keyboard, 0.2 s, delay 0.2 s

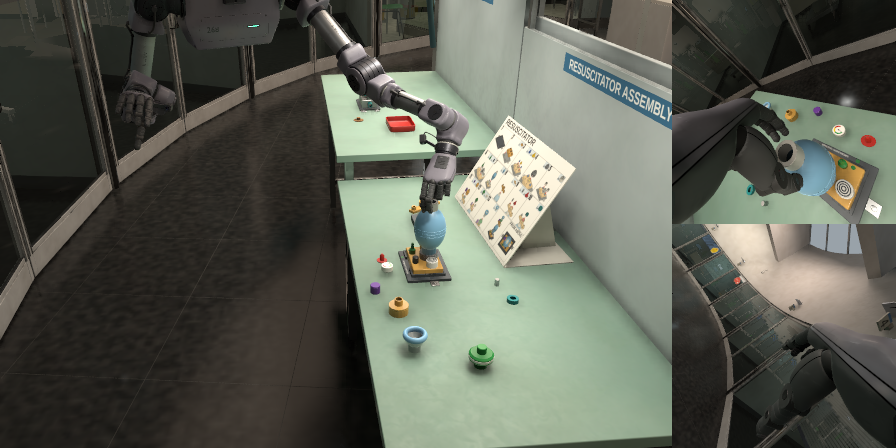R -475 444 1368, -1 65 -76, 39 -69 -61, 96, tips 15 -12 123, 26 105 124, 5 106 125, -16 106 122, -40 102 103. L 250 709 1514, 0 100 0, 45 0 89, 59, tips 15 -10 124, 24 -84 126, 5 -84 125, -11 -41 64, -27 -38 58. Base. Camera 916, -1 45 89, 100 2 0

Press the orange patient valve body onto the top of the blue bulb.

L> r5 x2
